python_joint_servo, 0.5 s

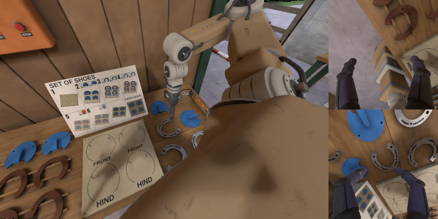R joints 123 65 -132 133 -71 1 28, 269 -378 138, 0 1 -100, -59 81 1, 63, tips 0 -45 146, 0 34 147. L joints 115 37 -119 131 -67 6 -60, 298 250 157, -1 0 -100, 49 -87 0, 126, tips 0 75 146, 0 -74 147. Torso joints 534. Base. Head -51 50. Camera 67 -62 599, 40 -51 -76, -78 -62 0
right.servo_j([2.141, 1.130, -2.307, 2.323, -1.246, 0.021, 0.482])
right.gripper.move(0.063)
right.move_thumb(0.000, -0.045, 0.146)
right.move_index(0.000, 0.034, 0.147)
left.servo_j([2.007, 0.645, -2.070, 2.287, -1.172, 0.106, -1.050])
left.gripper.move(0.126)
left.move_thumb(0.000, 0.075, 0.146)
left.move_index(0.000, -0.074, 0.147)
torso.move(0.534)
base.move(0.000, 0.000, 0.000)
head.move(-0.897, 0.867)

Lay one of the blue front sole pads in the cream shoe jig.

right.servo_j([2.039, 1.569, -2.312, 2.167, -1.325, -0.158, -0.419])
right.gripper.move(0.033)
right.move_thumb(0.000, -0.025, 0.146)
right.move_index(0.000, 0.023, 0.147)
left.servo_j([1.847, 0.815, -2.148, 2.168, -1.154, -0.062, -1.157])
torso.move(0.533)
base.move(0.000, 0.000, 0.001)
